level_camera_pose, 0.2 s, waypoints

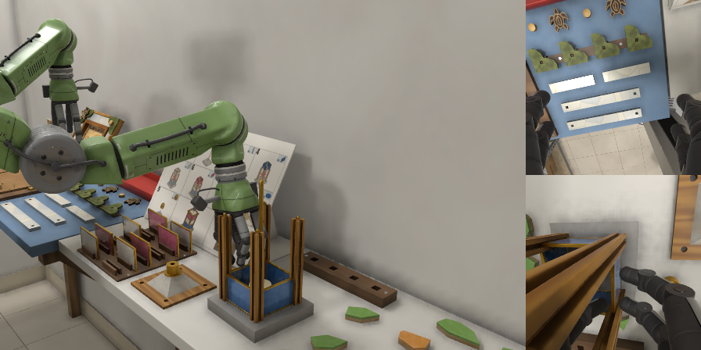R -33 462 938, 15 98 -16, -63 21 75, 13, tips 18 -15 147, 18 14 147, -18 14 147, -18 -14 147. L -520 338 1402, 0 100 0, 47 0 -88, 126, tips 18 74 147, 18 -74 147, -18 -74 147, -18 74 147. Base. Camera 561, 0 30 95, 100 -1 0
R492615485515598484437521575013t500500500i500500500m500500500r500500500 L370584600500600500547500412126t500500500i500500500m500500500r500500500 B500500500

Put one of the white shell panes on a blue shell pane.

R491607485514598484437521575013t500499500r500499500
